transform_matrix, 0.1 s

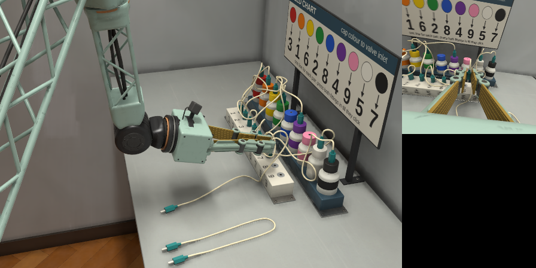R 494 -659 976, -1 -96 -26, -100 1 0, 14. Base. Camera -421 -276 1630, 82 -20 -54, -24 -97 -1
matrix: 0.001 -1.000 -0.010 0.494 -0.263 0.010 -0.965 -0.659 0.965 0.004 -0.263 0.976; gripper: 0.014
base: 0.000 0.000 0.000

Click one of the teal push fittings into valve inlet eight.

matrix: 0.001 -1.000 -0.002 0.499 -0.143 0.002 -0.990 -0.676 0.990 0.001 -0.143 0.955; gripper: 0.007
